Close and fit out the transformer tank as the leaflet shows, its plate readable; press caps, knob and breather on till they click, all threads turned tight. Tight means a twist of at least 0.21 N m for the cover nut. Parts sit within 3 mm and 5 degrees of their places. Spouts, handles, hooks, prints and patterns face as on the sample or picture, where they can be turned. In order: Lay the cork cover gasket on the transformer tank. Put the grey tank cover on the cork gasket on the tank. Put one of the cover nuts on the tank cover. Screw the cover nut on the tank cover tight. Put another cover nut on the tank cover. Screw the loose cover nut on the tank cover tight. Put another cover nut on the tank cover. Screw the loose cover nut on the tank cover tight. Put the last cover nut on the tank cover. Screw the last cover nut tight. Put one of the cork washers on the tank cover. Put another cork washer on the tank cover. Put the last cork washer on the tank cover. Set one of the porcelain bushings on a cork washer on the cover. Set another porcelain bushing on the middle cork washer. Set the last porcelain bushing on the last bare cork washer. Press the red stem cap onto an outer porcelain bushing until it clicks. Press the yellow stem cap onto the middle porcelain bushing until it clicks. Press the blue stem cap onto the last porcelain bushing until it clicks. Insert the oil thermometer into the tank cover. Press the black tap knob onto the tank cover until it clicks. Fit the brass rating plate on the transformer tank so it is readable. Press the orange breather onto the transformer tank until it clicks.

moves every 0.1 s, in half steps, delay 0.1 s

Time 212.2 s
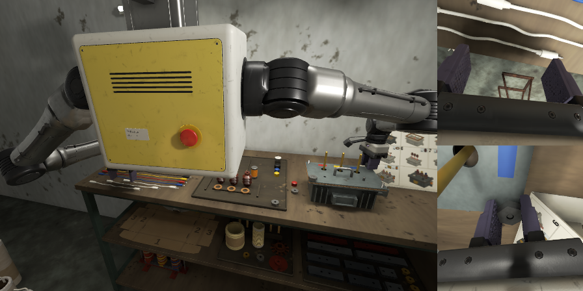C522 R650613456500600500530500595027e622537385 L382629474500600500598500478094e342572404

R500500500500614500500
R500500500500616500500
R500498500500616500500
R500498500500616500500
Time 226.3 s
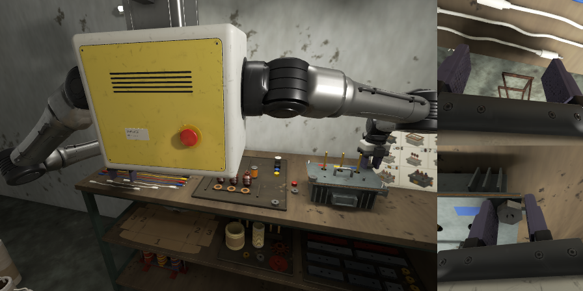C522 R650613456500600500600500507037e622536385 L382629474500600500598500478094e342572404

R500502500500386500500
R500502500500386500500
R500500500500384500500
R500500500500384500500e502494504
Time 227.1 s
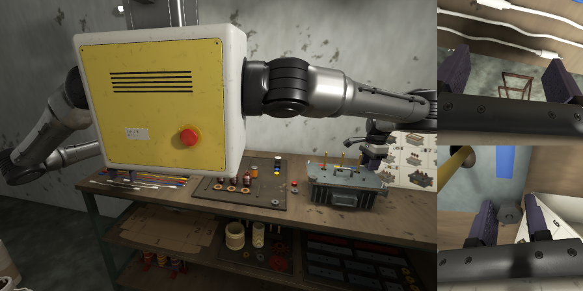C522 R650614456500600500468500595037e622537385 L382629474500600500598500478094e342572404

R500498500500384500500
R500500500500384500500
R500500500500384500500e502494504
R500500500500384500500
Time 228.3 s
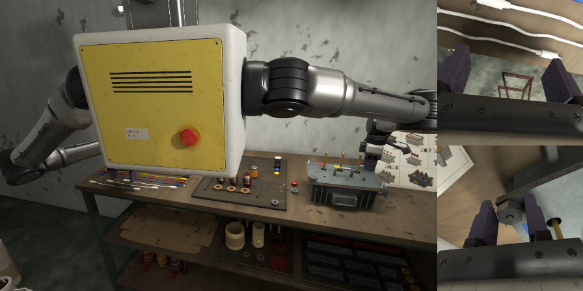C522 R650613456500600500479500402037e622536386 L382629474500600500598500478094e342572403

R500500500500386500500
R499500499500392500463
R500500500501426499500
R500500500501466499500
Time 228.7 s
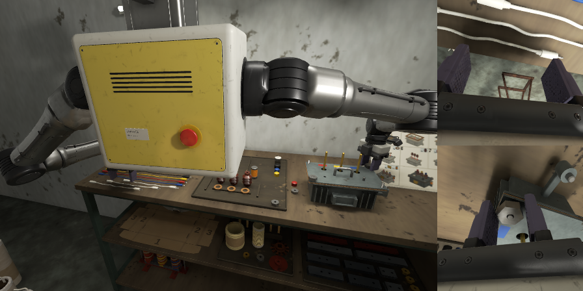C522 R650613456500600500542500409036e622537385 L382629474500600500598500478094e342572404

R500500500500490500500
hold
hold
hold
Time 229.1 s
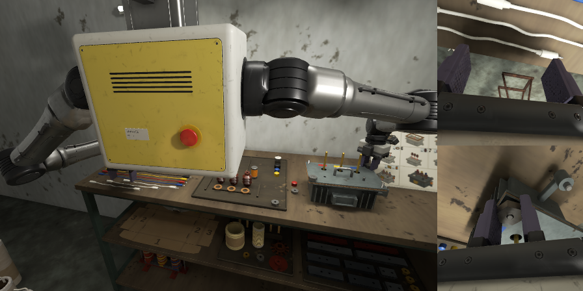C522 R650613456500600500544500410027e622537385 L382629474500600500598500478094e342572404

hold
R500500500500542500500
R500500500500586500500e502494504
R500500500500604500500
R500500500500604500500
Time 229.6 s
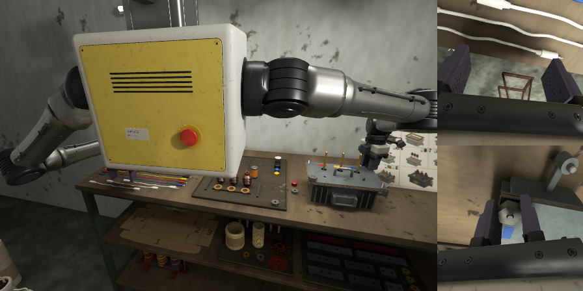C522 R650613456500600500495500400027e622536386 L382629474500600500598500478094e342572404

R500500500500604500500
R500500500500604500500
R500500500500604500500
R500500500500600500500
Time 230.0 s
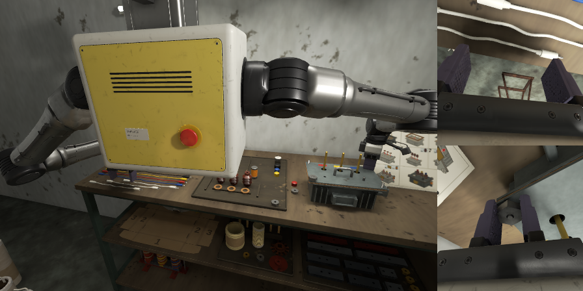C522 R650613456500600500420500440027e622537385 L382629474500600500598500478094e342572404

R500500500500576500500
R500500500500550500500e502494504
R500500500500538500500
R500500500500534500500
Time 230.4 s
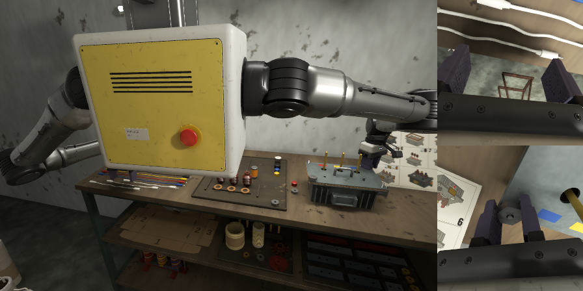C522 R650613456500600500403500475027e622536386 L382629474500600500598500478094e342572404

R500500500500534500500
R500500500500540500500
R500500500500564500500
R500500500500588500500
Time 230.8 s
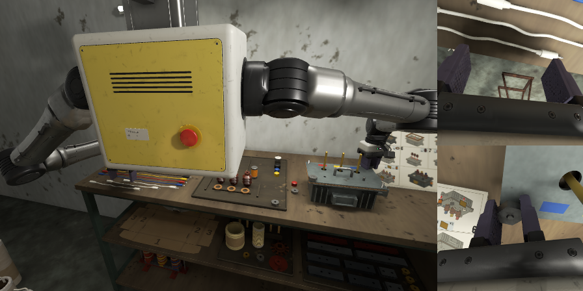C522 R650613456500600500401500515027e622536385 L382629474500600500598500478094e342572404

R500500500500600500500
R500500500500604500500
R500500500500606500500e500496500
R500500500500606500500
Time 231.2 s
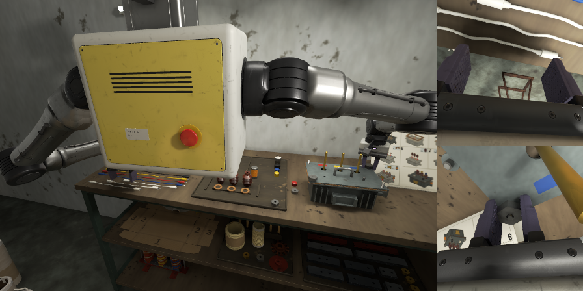C522 R650614456500600500433500574027e622537385 L382629474500600500598500478094e342572404

R500498500500604500500
R500498500500600500500
R500498500500576500500
R500498500500552500500
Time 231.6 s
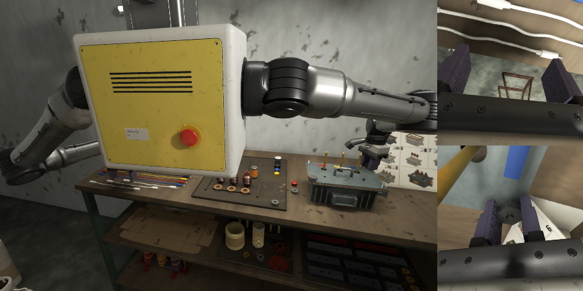C522 R650614456500600500495500600027e622537385 L382629474500600500598500478094e342572404

R500498500500540500500
R500498500500538500500
R500498500500538500500
R500498500500536500500
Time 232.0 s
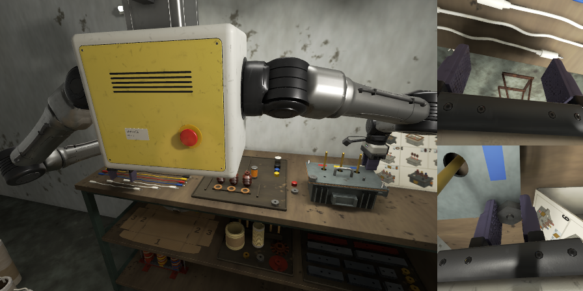C522 R650614456500600500527500596027e622537385 L382629474500600500598500478094e342572404

R500498500500528500500
R500500500500494500500
hold
hold
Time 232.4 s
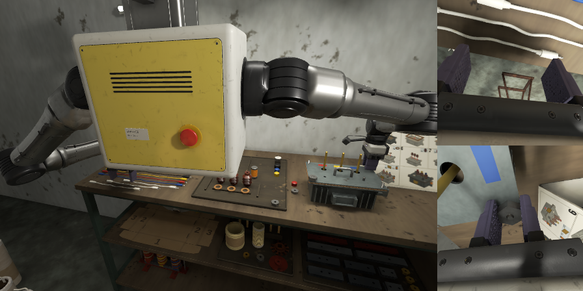C522 R650614456500600500528500596027e622537385 L382629474500600500598500478094e342572404

hold
hold
R500500500500496500511
hold
R500500500500498500500
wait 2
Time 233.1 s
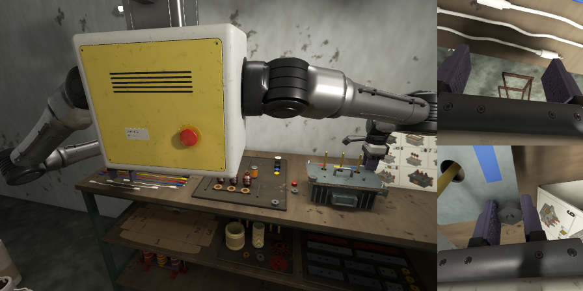C522 R650614456500600500528500596038e622537385 L382629474500600500598500478094e342572404

hold
R500496500
R500482500
R500462500
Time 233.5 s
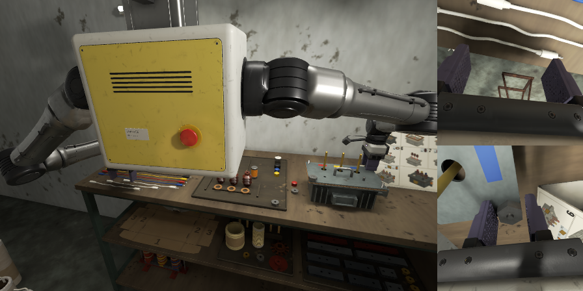C522 R650612456500600500527500596038e622537385 L382629474500600500598500478094e342572404

R499436499
R491416498500498500503
R476412494500488500500
R459422492500470500500
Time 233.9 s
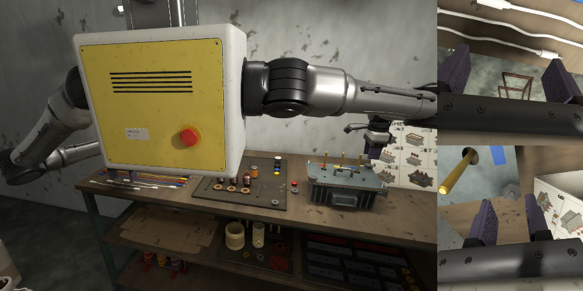C522 R648596455500600500524500597038e624530379 L382629474500600500598500478094e342572404

R442442490499440501500
R430462487499416501500
R423478486500404500500
R420490484500402500500
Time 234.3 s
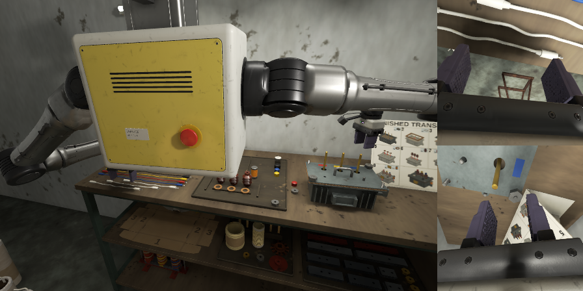C522 R631586452501600500460500592041e625526372 L382629474500600500598500478094e342572404

R419500482499402501500
R420504484499402501500
R420508484499402501500
R419512485499402501500
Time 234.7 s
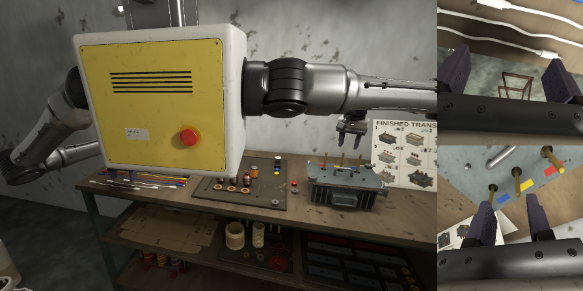C522 R616586449500600500413500549041e625525369 L382629474500600500598500478094e342572404

R419514485499404501500e501498501
R420514484499404501500
R421510485500402500500
R423514484500404500500
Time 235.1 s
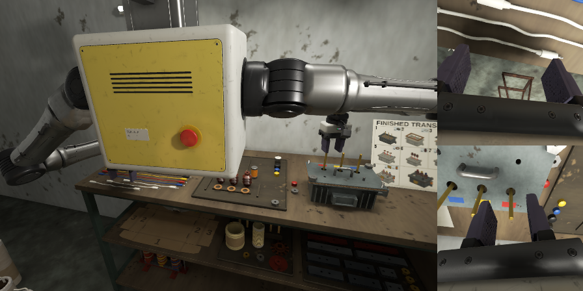C522 R599589445501600500403501478041e625525370 L382629474500600500598500478094e342572404

R421516485499404501500
R421518485499404501500
R421520485500402500500
R424522485500404500500
